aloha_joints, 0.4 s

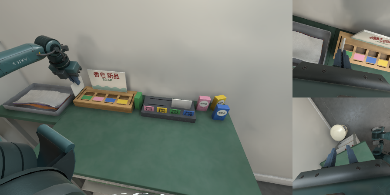R joints 84 57 -71 115 -99 102 147, 446 -263 184, 20 -8 -98, -98 3 -20, 32. L joints 121 95 -119 90 -99 73 19, 409 613 121, 30 14 -94, 38 -92 -2, 3. Torso joints 347. Base. Head 30 40. Camera 103 42 484, 66 38 -64, 50 -87 0
[2.107, 1.652, -2.076, 1.562, -1.735, 1.282, 0.329, 0.03, 1.474, 1.003, -1.231, 2.010, -1.724, 1.784, 2.561, 0.29, 0.347, 0.000, 0.000, 0.000, 0.523, 0.700]

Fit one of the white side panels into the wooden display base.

[2.062, 1.615, -2.115, 1.479, -1.681, 1.190, 0.245, 0.03, 1.474, 1.003, -1.231, 2.010, -1.724, 1.784, 2.561, 0.29, 0.347, 0.000, 0.000, 0.000, 0.521, 0.700]
